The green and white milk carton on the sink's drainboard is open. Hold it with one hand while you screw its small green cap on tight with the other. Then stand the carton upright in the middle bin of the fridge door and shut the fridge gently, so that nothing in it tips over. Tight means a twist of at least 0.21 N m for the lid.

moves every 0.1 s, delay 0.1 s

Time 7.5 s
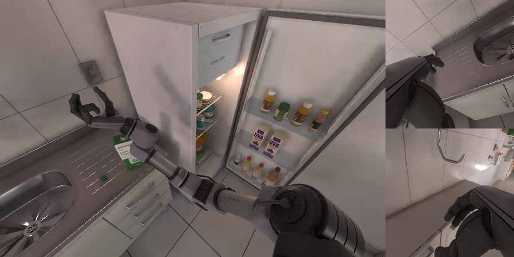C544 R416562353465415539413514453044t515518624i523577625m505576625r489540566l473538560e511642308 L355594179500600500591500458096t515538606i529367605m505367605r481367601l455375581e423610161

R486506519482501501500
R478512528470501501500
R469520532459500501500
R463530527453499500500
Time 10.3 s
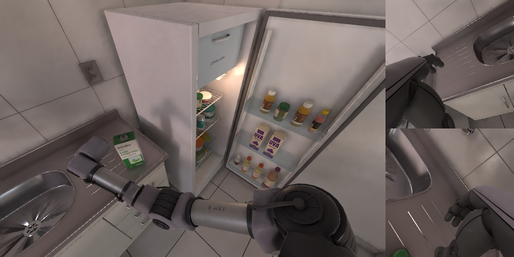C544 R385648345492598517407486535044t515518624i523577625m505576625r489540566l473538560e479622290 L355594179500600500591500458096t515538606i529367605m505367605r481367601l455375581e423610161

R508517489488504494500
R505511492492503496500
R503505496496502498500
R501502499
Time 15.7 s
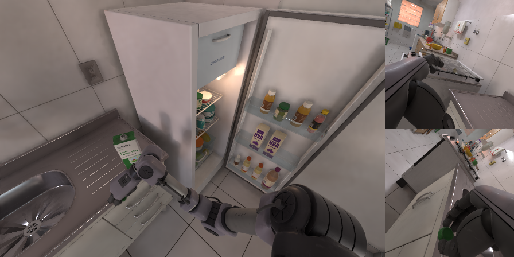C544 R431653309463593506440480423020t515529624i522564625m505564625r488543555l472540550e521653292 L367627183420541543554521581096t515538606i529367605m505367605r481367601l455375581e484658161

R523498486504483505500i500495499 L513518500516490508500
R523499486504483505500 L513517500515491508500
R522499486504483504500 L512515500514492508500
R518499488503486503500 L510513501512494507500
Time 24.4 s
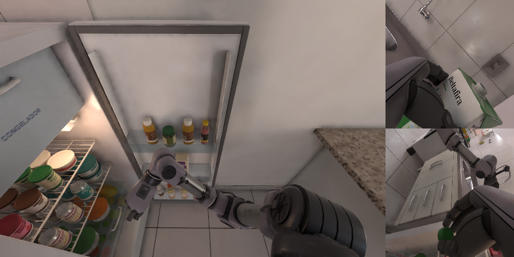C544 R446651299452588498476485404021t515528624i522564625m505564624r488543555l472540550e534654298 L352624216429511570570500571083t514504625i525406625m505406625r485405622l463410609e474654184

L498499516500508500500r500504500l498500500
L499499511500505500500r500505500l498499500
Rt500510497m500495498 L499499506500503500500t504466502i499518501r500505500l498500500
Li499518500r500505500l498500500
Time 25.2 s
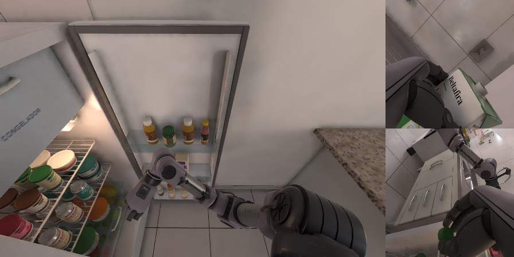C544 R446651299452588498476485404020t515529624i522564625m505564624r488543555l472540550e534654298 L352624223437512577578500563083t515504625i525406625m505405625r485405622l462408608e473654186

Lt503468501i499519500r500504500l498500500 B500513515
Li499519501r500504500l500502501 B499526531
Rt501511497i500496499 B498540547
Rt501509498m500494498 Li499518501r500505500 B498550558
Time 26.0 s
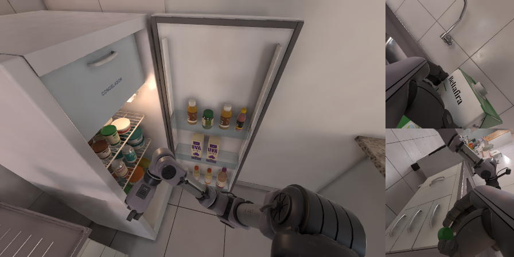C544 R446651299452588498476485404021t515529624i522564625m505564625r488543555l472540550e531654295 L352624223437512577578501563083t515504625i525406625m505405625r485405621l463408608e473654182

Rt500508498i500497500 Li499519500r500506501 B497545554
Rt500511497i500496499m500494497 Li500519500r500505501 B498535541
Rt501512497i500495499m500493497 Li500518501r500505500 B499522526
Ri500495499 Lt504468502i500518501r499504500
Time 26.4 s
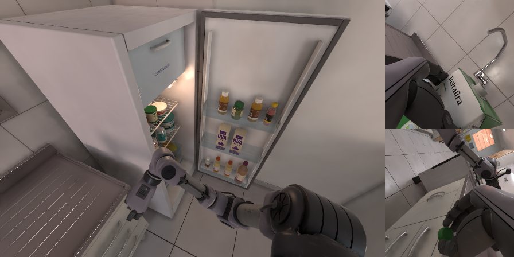C544 R446652299452588498476485404021t515529624i522564625m505564625r488543555l472540550e534654298 L352624223438512577578501563083t514504625i525406625m505406625r485405622l463408608e473654186

Li500518501r499505500l500501500
Li500518501r499505501
Li500518501r499505501l499500500
Rt501510498i500496499 Li500518500r499505501l500503501
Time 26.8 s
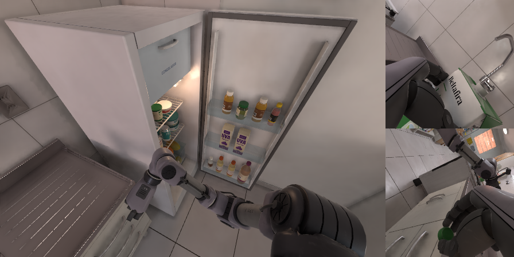C544 R446651299452588498476485404020t515529624i522564625m505564624r488543555l472540550e534654297 L352624224437512577578500563083t515504625i525406625m505406625r485405622l463408608e473654186

Rm500494498 Li500518500r499504500
Rt501509498 Li500518500r499504500l500504502
Ri500497499 Li500518501r499504500l500502501
Rt500508498m500495498 Li500518501r499505500
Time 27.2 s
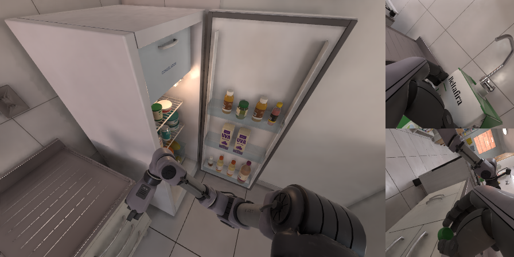C544 R446651299452588498476485404020t515528624i522564625m505564624r488543555l472540550e534654298 L352624223437512577578500563083t515504625i525406625m505406625r485405622l463409608e473654186

Rt500507498i500498499r500500501l500500501 Li500518501r499505500l499501500
R498498501m500496499 L499499502500501500500t504468502i500518501r499505500l499501500
R492493503499501499500t500506499 L498498509500504500500i500518500r499505501l499501500
R483487505499502498500t500509498i500497500m500495499 L497497517501507500500i500518500r499505501l499500500
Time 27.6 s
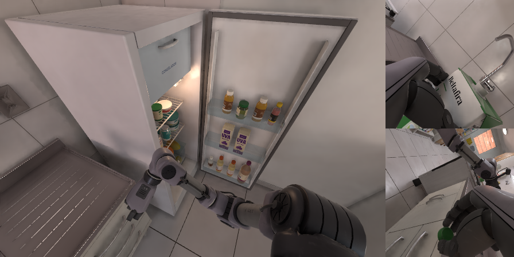C544 R445651299452588498476484404021t515528624i522564625m505564625r488543556l472540551e532654298 L352624224438512578578500562084t515505625i525406626m505406625r485405622l463411609e472653187

R474480508498503498500t501511497i500496499m500494497 L497497529501512500500i500518500r499505501l498499500
R469474509497503497500 L498497538500516500500i500518501r499503500l498499500
R466472511497504496500t501509498m500494498 L501498543500518500500i500517501r499503500l498500500
R465472512498505496500t500507498i500497499r500500499l500500499 L503499544501519500500i500518501m500509500r499503500l499501500
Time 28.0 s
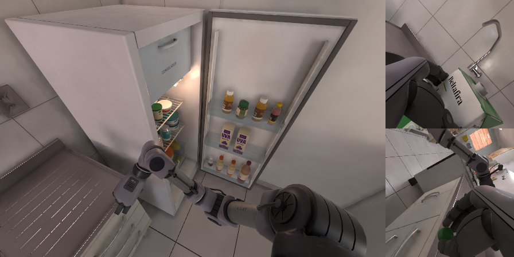C544 R434642303456590496471482406020t515529624i522564625m505564624r488543556l472540551e514648300 L352623238455512588589500546084t515504625i525406625m505406625r485405622l463409608e468650192

R465474512497505496500t500509498i500496499 L506500544501519500500t503468502i500518501r499504500l499501500
R464474513497506496500 L508501544500518500500i500518501r499504500l498500500
R465474514497506496500 L508501544500518500500i500518501r499504500l499502501
R467473513497506497500t501509498i500497500 L509501543500519500500i500518501r499505501l499502501
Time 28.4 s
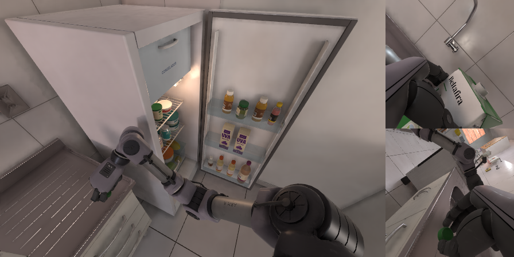C544 R421632308461592496463480409021t515528624i522564625m505564625r488543555l472540551e501639301 L355624256477511597597500523084t515504625i525406626m505406626r485405622l463409608e465647196

R468471512497506497500t501508498 L510501544500519500500i500518501r499505501l498500500
R469468511497506497500m500495498 L510500545500519500500i500518500r499505501l498501500
R472466510498505497500t500507498i500498499r500500501 L510499544500519500500i500518500r499504500l498501500
R475463508498504497500t500506499m500496499l500500501 L511499543499518500500t503469502i500518500r499504500l498500500
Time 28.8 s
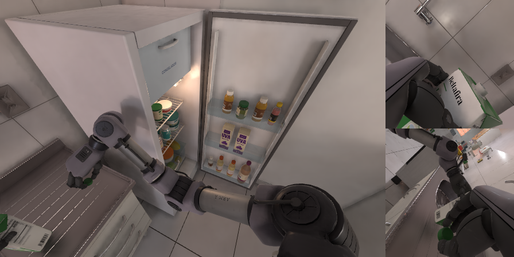C544 R407619313466594494455478414021t515528624i522564626m505564625r488543555l472540550e487624304 L361625275504511599600500496084t515504625i525406626m505406626r485405622l463408608e458641201

R477462507498503496500t500505499i500499499m500497499r500499502l500499502 L514499543500517500500i500518501r499504500l499502501
R479464507499503495500i500498500r500499502 L516499542500517500500i500518501r499504500l499503501
R481468508500504493500t501507498m500496498 L519500541500515500500i501518501r499505500l498500500
R483476509500504492500 L521501540500513500500i501518501r499505500l498500500
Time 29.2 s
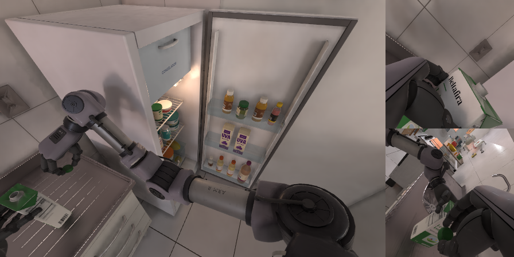C544 R397603316472596492449479417021t515528624i522564625m505564625r488542557l472540552e476605306 L368625294530511595595500470084t515504625i525406625m505406626r485405622l463409608e451632207

R487487510501504491500 L524502539500511499500i501518501r499505501l499503501
R491498512503505490500t500506499i500497499 L526503538500510500500i501518501r499505501l498501500
R496509514504504489500t500507499 L528504535500509500500i501518500r499505501l498501500
R500517513504503490500m500495499r500501499 L528505532500508500500i501518500r499504500l498501500
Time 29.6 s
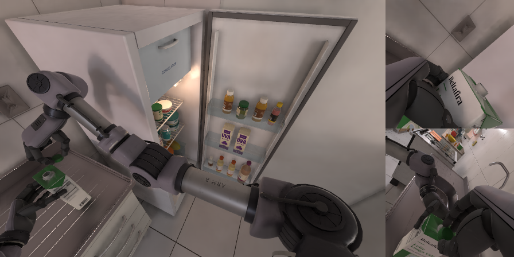C544 R391598322489599495440490420021t515528624i522564626m505564625r488542558l472539552e470582305 L380626313548511587588500452084t515504625i525406626m505406626r485405622l463409608e449621217

R502520509504502493500t500508498l500500499 L522507525500506500500i501518500r499504500l498500500
R501522506503502495500t500507498 L515510517500504500500i501518501r499504500l498500500
R500521503501501497500t500506498i500498499m500496498 L507513508500502500500i501518501r499504500l497499500
R500518501t500504499m500497498r500499501l500500501 L503513503i501518501r499504500l498500500
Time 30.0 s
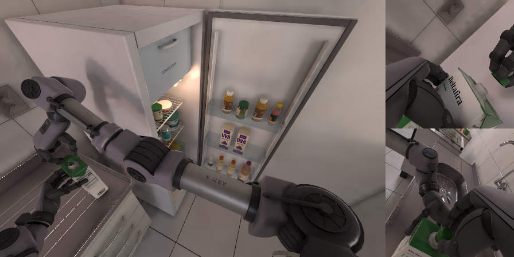C544 R392606325499600500438499422021t515528624i522564625m505564625r488543557l472539552e470580305 L389629322554511583584500445084t515504625i525406625m505406626r485405622l463410609e449618221

R500514501501500500500i500499500m500497499 L501512501i501518501r499505500l498501500
R500511501t501508499i500498500m500496499 L500510500i501518501r499505501l497501500
R500508500t501512497i500496499m500494498 L499507500499500500500i501518501r499505501l497500500
R500505500t501511497r500501499l500500499 L498504500i501518500r499505501l498501500
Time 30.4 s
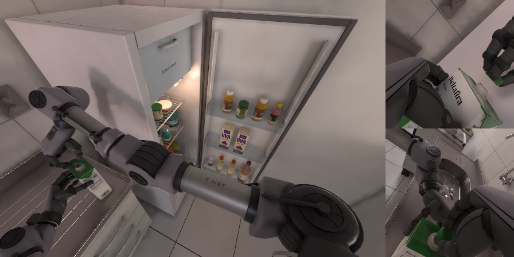C544 R393613326500600500437500422021t515528624i522564626m505564625r488542558l472539553e470585305 L390635323555511583583500445084t515504625i525406626m505406626r485405622l463409608e447616220

Rt500509498i500495499r500501498l500501499 Li501518500r499504500l498502500
Rt500507498i500496499m500494498 Li501518501r499503500l501504501
Lt501469502i501518501r499503500l500502501
Rt501506498i500497499m500495498r500500501 Li501518501r499504500l500501501
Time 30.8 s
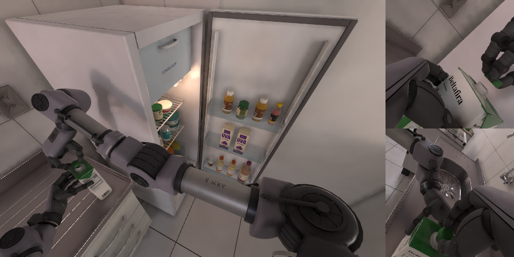C544 R393614326500600500437500422021t515529624i522564625m505564625r488543556l472540552e470586305 L390636323555511583583500445084t516505625i525406625m505406626r485405622l463410608e447615220

R500501500t501506499i500498500m500496499l500499501 Li501519501r499504500
R499505501r500499502 Li501519501r499504500l500502501
R499509501t500509498i500497499m500495498 Lt500470502i501518501r499504500l500501500
R500509501t500508498i500497499r500499500 Li501518501r499504500
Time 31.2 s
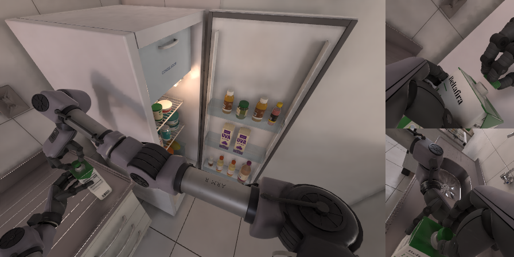C544 R392615326500600500437500422021t515528624i522564626m505564625r488542558l472539552e470586305 L390636323555512583583501445084t516505625i525406626m505406626r485405622l463411609e447615220

R500508500t500506499i500498499m500496498 Li501518500r499504500l500501500
R500506500t500505499m500497499r500500501 Li501518500r499504501
R500504500l500500501 Li501519501r499505501l500501500
R500503500t500506499 Lt499470502i501518501r499505501
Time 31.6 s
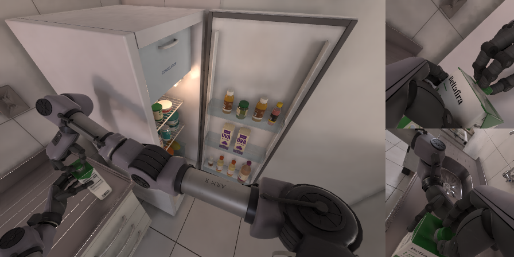C544 R392618326500600500437500422021t515527624i522564625m505563625r488542558l472539553e471587305 L390636323555512583583500445084t516505625i525406625m505406626r485405622l463410609e447615220

Rt500507499m500497499 Li501518501m500509500r499503500
Li501519501r498503500
Rr500500499 Li502519501r498503500
Rl500500499 Li502519501r499504500
Li502519501r499504500
Rt500509498i500497500m500496499r500500501l500499500 Lt499470502i502519501r499504500
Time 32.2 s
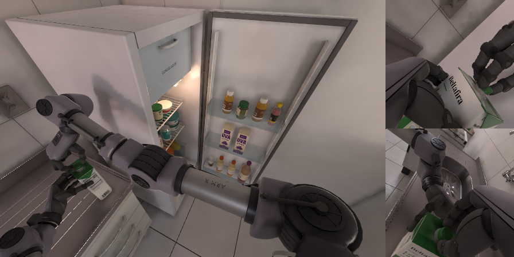C544 R392618326500600501437500422021t515528625i522564625m505563625r488542558l472539553e471587305 L390636323555512583583500445084t516504625i525406626m505406626r485405622l463410608e447615220

Rt501515496i500494499m500493498r500500501l500500501 Li502519501r499504500
R500503499499502500500t501520494i500492498m500491497r500500499l500501500 Lt498470502i502519501r499504500
R500503499500512500500t501519494r500501498l500501499 Li502519501r499504501
R500503499500523499500t501517495m500492497l500501498 Li502519501r499505501
R501504498500532499500t501516495i500493498r500501498 Lt498471502i502519501r499504501
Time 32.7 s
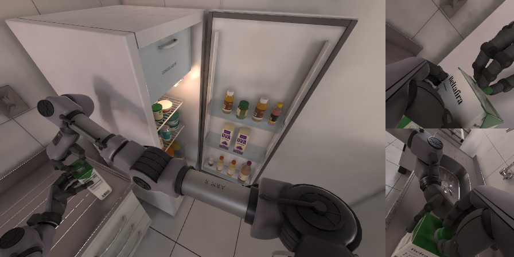C544 R392618326500600501428500430020t515529624i522563625m505563625r488542557l472540553e472596303 L390636323555511583583500445084t516504625i525406626m505406626r485405622l463410608e447615220

R500504499500539500500t501515496i500494498 Li502519501r498503500
R500504499500542500500m500493497l500500499 Li502518500r498503500
R500504499500542500500 Li502518500r498503500
R499503499500543500500 Li502518500r498504500
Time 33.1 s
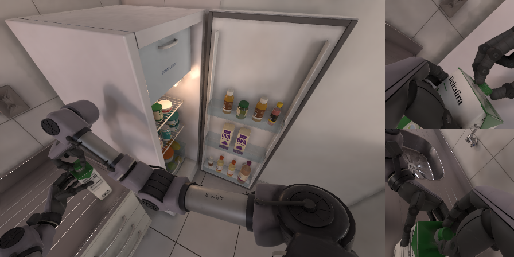C544 R392618326500600501402500481020t515528624i522563625m505563625r488543556l472540551e474611293 L390635323555511583583500445084t515505625i525406625m505406626r485405622l463410608e447615220

R499503499500542499500 Li502518501r498504500l499500501
R500503499500542499500t502517495m500492497 Li502518501r498504500l499500501
R500504499500543499500 Li502518501r498504500l499501501
R499504499501542499500 Li502518501r498504500l500502501
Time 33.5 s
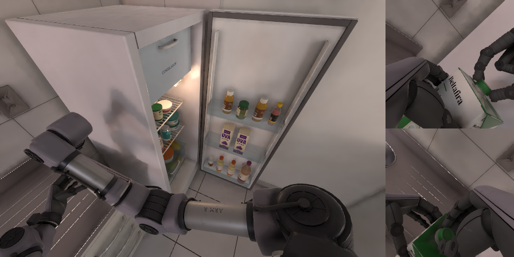C544 R392618326500600499410501543020t514528624i522563625m505563624r488543556l472540551e472613282 L390635323555512583583500445084t515505625i525406625m505406626r485405622l463410609e447615220

R499503499501543499500 Li502518501r498504500l499501500
R499503499501543500500 Li502518501r498504501l499501500
R500504499501542500500t503518495 Li502518500r498505501l499501500
R500504499500542499500 Li502518500r498504501l499500500
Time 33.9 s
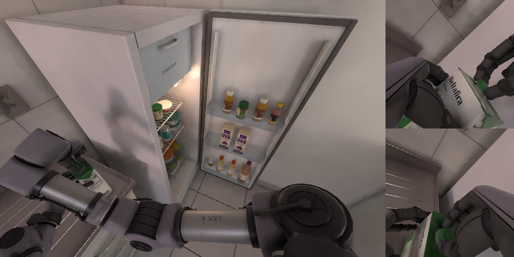C544 R392619326500600500454500589020t514528624i522562625m505563625r488543556l472540551e468607276 L390635323555512583583500445084t515505625i525407626m505406626r485405622l463412609e447615220

R499503499500541499500 Lt499471502i502517500r498503500l498500500
R499503500500535500500 Li502517501r498503500l498500500
R500503500500526500500 Lt499470502i502517501r498503500l498500500
R501503499500514499500 Li503517501r498503500l498500500
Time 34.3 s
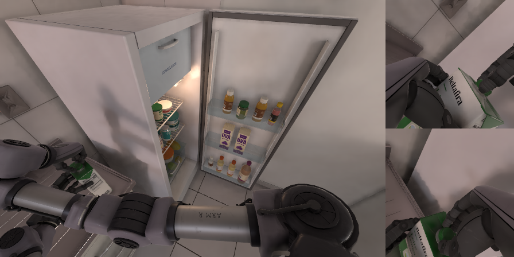C544 R391619326500600499507501600020t514529624i522563625m505564625r488543556l472540551e464592277 L390635323555512583583500445084t515505625i525407625m505406626r485406622l463411609e447615220

R501503499 Li503518501r498504500l498501500
R500503499500501500500 Li503518500r498504500l498501500
Li503518500r498504500l498501500
R500503499t504518494i500493498m500490496 Li503518500r498504500l498501500
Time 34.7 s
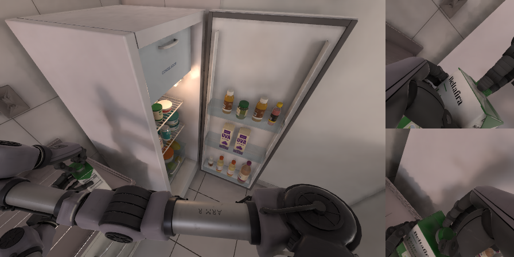C544 R392619326501600500515500599020t514529624i522563625m505564625r488543556l472540551e463589278 L390635323555512583583500445084t515505625i525407625m505406626r485406622l463410609e447615220

R500500500 Li503517501r498504500l498501500
Li503517501r498504500l498501500
R500501500 Lt500471502i503517501r498504501l498500500
Li503518501r498505501l498500500
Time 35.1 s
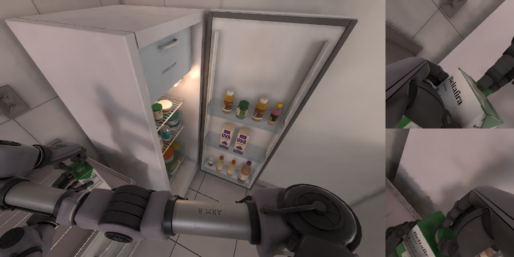C544 R392618326501600500515500599019t515529624i522563625m505564625r488543556l472540551e463589278 L390635323555512583583500445084t515505625i525406625m505406626r485405622l463410608e447615220

R500500500 Li503518501r498505501l498501500
Li503518501r498504500l498502501
Li503518501r498503500l498501500
Li503518501r498503500l498501500
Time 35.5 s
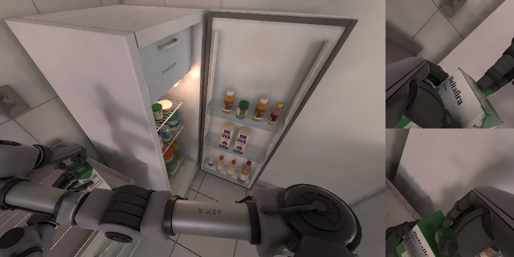C544 R392618326501600500515500599019t515529624i522563625m505564625r488543556l472540551e463589278 L390635323555512583583500445084t515505625i525406626m505406626r485405622l463410609e447615220

Rt502516496m500491497 Li503518501r498504500l497501500
Rt501507498i500497499m500496498 Li503518500r498504500l497500500
Rt500499500i500501500m500501500 Li503518500r498504500l497500500
Li503518500r498504500l497500500
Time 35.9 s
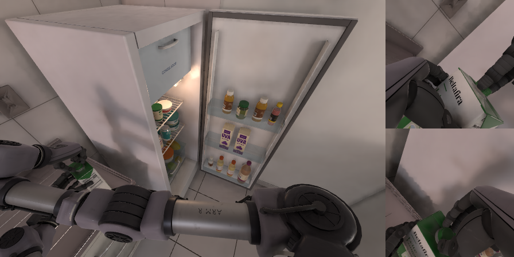C544 R392618326501600500515500599020t515528624i522563625m505564624r488543556l472540551e463589278 L390635323555512583583500445084t515505625i525407625m505406626r485405622l463411609e447615220

Ri500501500m500501500 Li503518501r498504501l497501500
Rt501500500i500501500m500501500 Li503518501r498505501l497501500
Rt500499500i500502500m500502500 Li503518501r498505501l497501500
Rt500495500i500505500m500505500r500499502l500499501 Li503518501r497503500l497501500
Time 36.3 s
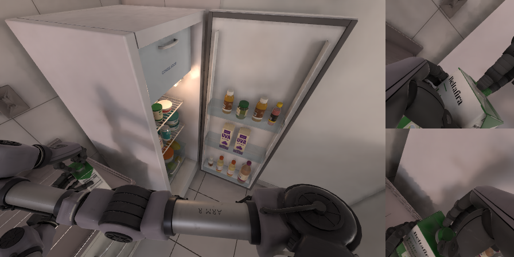C544 R392618326501600500515500599023t515527624i522565625m505566625r488543556l472540551e463589278 L390635323555512583583500445084t515505625i525407625m505406626r485405622l463410609e447615220

Rm500506500r500499505l500499504 Li503518501r497503500l497501500
Rt500497500i500504500m500504500r500497506l501497505 Li503518501r497503500l497501500
Rr500498507l501498506 Li503518500r497504500l497501500
R500502499500491500500r500499505l500499505 Li503518500r497504500l497501500
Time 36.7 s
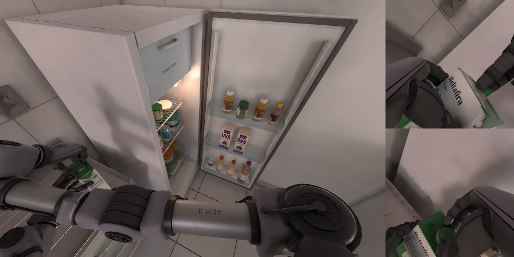C544 R392618326501600500515500599033t515523624i523570625m505571625r489541561l473538555e463589278 L390635323555512583583500445084t515505625i525407626m505406626r485405622l463410608e447615220

R500503499500479500500r500500504 Li503518500r497504500l497501500
R501504498499467500500 Li503517501r497504500l497501500
R501502499499458500500l500500501 Li503517501r497504501l497501500
R501501500500455500500 Li503517501r497504501l497501500
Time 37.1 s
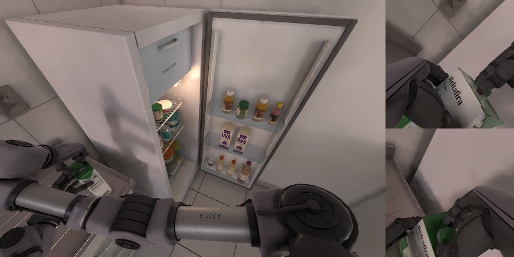C544 R392619326501600499485501599033t515523624i523571625m505571625r489540566l473538559e466601276 L390635323555512583583500445084t515505625i525407625m505406626r485406622l463410608e447615220

R501500500500453501500 Li503518501r497504501l497501500
R501499500500453501500 Li503518500r497503500l497501500
R501499501500452500500 Li503518500r497503500l500501501
R500500500500452500500 Li503518500r497503500
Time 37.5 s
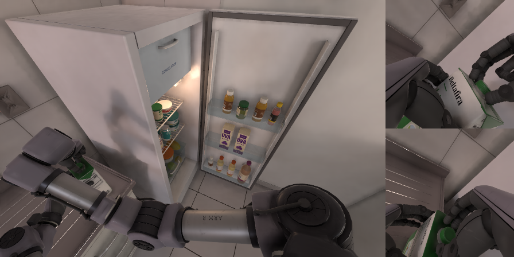C544 R392619326501600500419501558033t515523624i523571625m505571625r489540566l473537559e472614281 L390635323555512583583500445084t515505625i525407625m505406626r485405622l463410608e447615220

R500500500499452501500 Li503517501r497504500l500502501
R501500500499453500500 Li503517501r497504500l500503501
R501499501499453500500 Li503517501r497504500l499502501
R501500501499453500500 Li503518501r497504500l499502500
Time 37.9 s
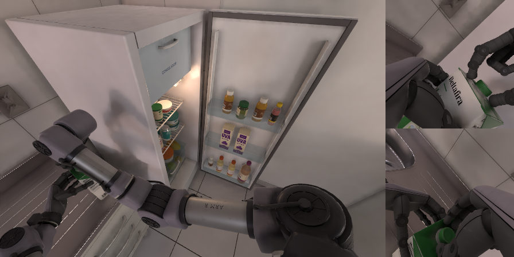C544 R392620326501600501400501498033t515523624i523571625m505571625r489540566l473538559e474612291 L390635323555512583583500445084t515505625i525407625m505406626r485406622l463411609e447615220

R501500501499453500500 Li503518500r497504501l499501500
R501499501498458500500 Li503518500r497504501l499500500
R501499501498467500500 Li503518500r497504501l499500500
R501499501499479500500 Li503517501r497503500l499500500
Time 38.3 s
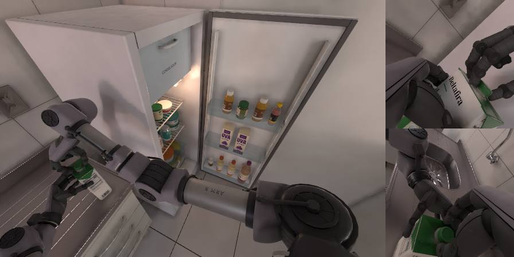C544 R392620326500600501424500435033t515523624i523571625m505571625r489540566l473538559e472597303 L390636323555512583583500445084t515505625i525407625m505407626r485406622l463412609e447615220

Li503517501r497503500l499501500
Li503517501r497503500l499500500
R501501500500500499500 Li503517500r497503500l499500500
Li503518500r497504500l498500500
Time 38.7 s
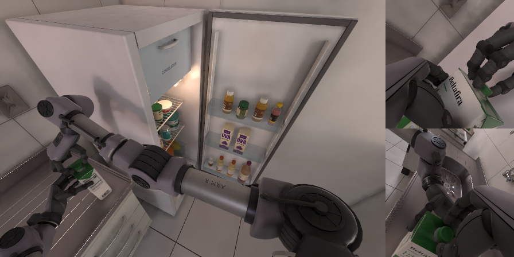C544 R392619326500600500437500422033t515523624i523571625m505571625r489540566l473538559e471587305 L390635323555512583583500445084t515505625i525407626m505407626r485406622l463411609e447615220

R500500499500500500500 Li503517500r497504500l498501500
Li503517501r497504500l498501500
Li503517501r497504500l499501500
Li503517501r497504500l499501500
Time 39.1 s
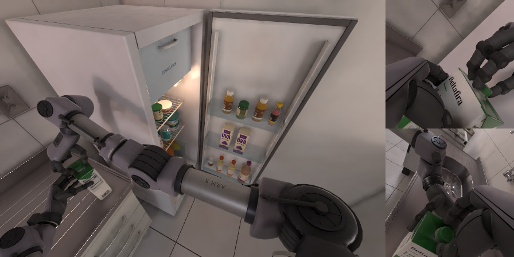C544 R392619326500600500437500422033t515523624i523571625m505571625r489540566l473538559e471588305 L390635323555512583583500445084t515505625i525407625m505407626r485406622l463411609e447615220

Rt500504500i500496500m500497500 Lt501471502i503518500r497504501l499500500
Rt500507500i499493500m500493500 Li503518500r497504501l499500500
Rt500510500i499490500m500490500 Li503518500r497504501l499500500
Rt500499500i500495500m500490500 Li503517501r496503500l499501500
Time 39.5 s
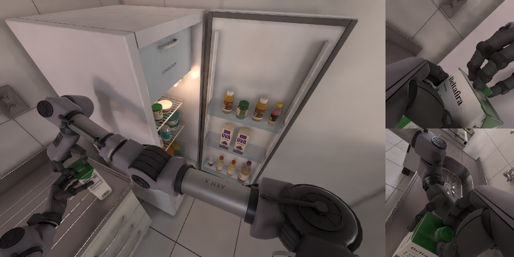C544 R392619326500600500437500422026t515526624i522566625m505567625r489540566l473538559e471588305 L390636323555512583583500445084t515505625i525407625m505406626r485406622l463410609e447615220

Ri500500499m500496501 Li503517501r496503500l499501500
Rt501509498i500495499m500499499 Li503517501r496503500l499501500
Rt502524493i499490497m500495497r500500497l500500498 Lt501471502i503518500r496504500l499500500
Rt502528492i499488497m500493496 Li503518500r496504500l499500500
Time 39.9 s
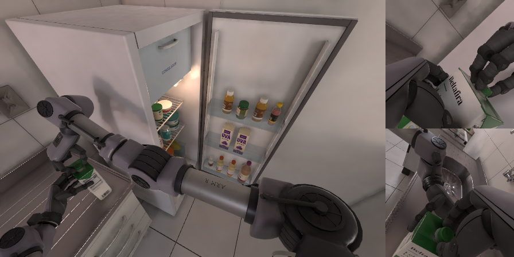C544 R392619326500600500437500422022t515526625i522563625m505562625r489540566l473538559e471588305 L390636323555512583583500445084t515505625i525407625m505406626r485405622l463410608e447615220

R500500500500505500500t502525492i499487496m500491496r500500497l500500497 Li503518500r496504500l499501500
R500500500500512500500r500500497 Li503518501r496504501l499501501
R500500500500519500500t503525491i499486495m500490495l500500498 Lt500471502i503518501m499509500r496505501
R500500500500525500500t504527490i499485495m500489495r500500497l500500498 Li503518501m499509500r496504501
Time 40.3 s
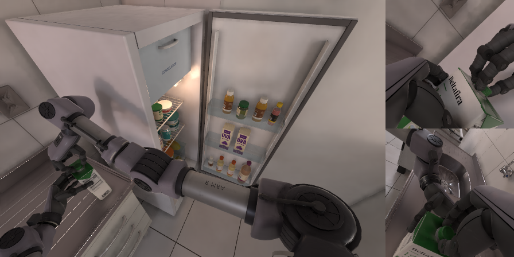C544 R392619326500600500428500430019t514529624i522563625m505562625r489540562l473538556e472596303 L390635323555512583583500445084t515505625i525407625m505406626r485405622l463410608e447615220

R500500500500528500500t504529489i499484494m500488494r500500497l500500498 Li503518501m499509500r496504500l500502501
R500500500500529500500t505532487i499483494m500487494l500500498 Li503518501m499509500r496503500l500502501
R500500500501528500500r500501497l500501498 Li503518501m499509500r496503500l500502501
R499500500501527500500l500501498 Li503518501m499509500r496504500l499501500
